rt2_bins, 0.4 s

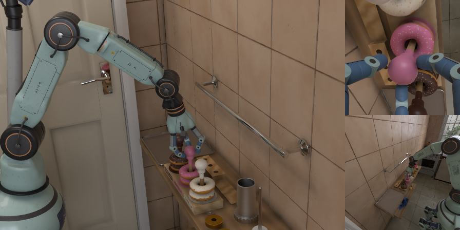R 489 -56 151, 23 5 -97, -81 57 -16, 42, tips 0 -30 146, 24 15 146, -26 14 146. Base. Camera 233 -1442 903, 14 90 -40, 98 -18 -7

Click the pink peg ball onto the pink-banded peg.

0 128 128 128 128 128 128 168 128 128 128 128 128 128 128 128 128 128 128 128
